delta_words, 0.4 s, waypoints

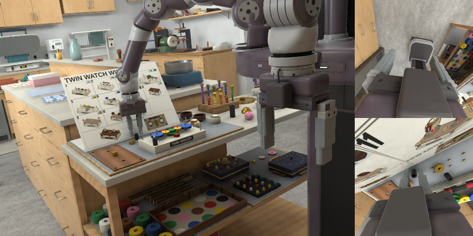R -198 358 1178, 0 100 0, 95 0 30, 26. L 171 206 498, 0 100 0, -60 0 80, 94. Base. Camera 401, -3 26 96, 99 10 0

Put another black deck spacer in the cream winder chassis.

R down 12 tipaway 0 L right 0 tipaway 0 B500500500
